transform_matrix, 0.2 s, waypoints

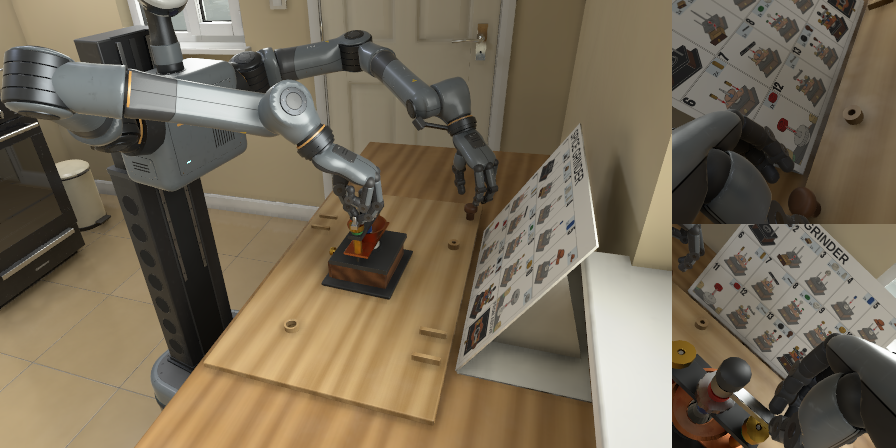R 618 -137 177, 0 0 -100, 95 31 0, 0, tips 16 39 122, 24 55 123, 6 53 124, -14 42 57. L 714 193 77, 0 0 -100, -87 49 0, 41, tips 16 -18 124, 26 -76 125, 6 -76 125, -13 -40 66. Base. Camera 1003 -778 610, -48 71 -52, 85 53 -7
right matrix: -0.307 0.952 0.004 0.618 0.952 0.307 -0.004 -0.137 -0.005 0.003 -1.000 0.177; gripper: 0.000; thumb: 0.016 0.039 0.122; index: 0.024 0.055 0.123; middle: 0.006 0.053 0.124; ring: -0.014 0.042 0.057
left matrix: -0.493 -0.870 0.000 0.714 -0.870 0.493 0.001 0.193 -0.001 0.001 -1.000 0.077; gripper: 0.041; thumb: 0.016 -0.018 0.124; index: 0.026 -0.076 0.125; middle: 0.006 -0.076 0.125; ring: -0.013 -0.040 0.066
base: 0.000 0.000 0.000

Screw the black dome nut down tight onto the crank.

right matrix: -0.315 0.949 -0.004 0.619 0.949 0.315 -0.002 -0.136 0.000 -0.005 -1.000 0.176; gripper: 0.023; thumb: 0.017 0.025 0.124; index: 0.025 0.069 0.125; middle: 0.006 0.067 0.125; ring: -0.014 0.041 0.063
left matrix: -0.493 -0.870 -0.001 0.715 -0.870 0.493 0.001 0.193 0.000 0.002 -1.000 0.076; gripper: 0.042
